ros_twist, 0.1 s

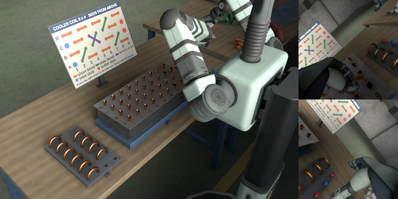R 466 -380 1116, 0 1 -100, 100 1 0, 81, tips 13 -10 103, 18 89 104, 3 90 105, -11 90 102. L 420 -140 1058, 0 -19 -98, -100 3 0, 6, tips 11 -16 106, 17 -35 97, 4 -35 95, -8 -27 57. Base. Camera -271 883 1838, 51 -59 -63, -75 -66 0

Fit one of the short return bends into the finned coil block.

right_twist: {linear: {x: 0.001, y: 0.004, z: 0.001}, angular: {x: 0.00, y: 0.00, z: 0.00}}
right_gripper: {position: 0.081}
right_thumb: {thumb_x: 0.000, thumb_y: 0.000, thumb_z: 0.000}
right_index: {index_x: 0.000, index_y: 0.000, index_z: 0.000}
right_middle: {middle_x: 0.000, middle_y: 0.000, middle_z: 0.000}
right_ring: {ring_x: 0.000, ring_y: 0.000, ring_z: 0.000}
left_twist: {linear: {x: -0.034, y: 0.002, z: -0.004}, angular: {x: -0.11, y: 0.20, z: -0.21}}
left_gripper: {position: 0.000}
left_thumb: {thumb_x: 0.000, thumb_y: 0.000, thumb_z: 0.000}
left_index: {index_x: 0.000, index_y: 0.000, index_z: 0.000}
left_middle: {middle_x: 0.000, middle_y: 0.000, middle_z: 0.000}
left_ring: {ring_x: 0.000, ring_y: 0.000, ring_z: 0.000}
cmd_vel: {linear: {x: 0.000, y: 0.000}, angular: {z: 0.00}}
